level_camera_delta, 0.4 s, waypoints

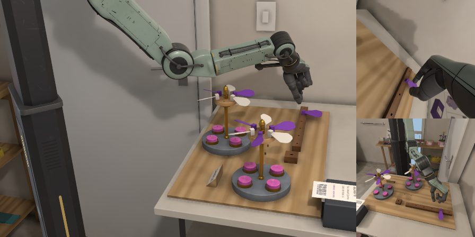R 398 657 1539, 26 96 -11, 40 0 92, 5, tips 19 39 149, 21 74 151, 8 53 89, -13 48 79. Base. Camera 1622, -3 42 91, 100 6 0

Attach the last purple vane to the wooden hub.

R529544531500491498500t500499500i500500500m500500500r500500499 B500500500
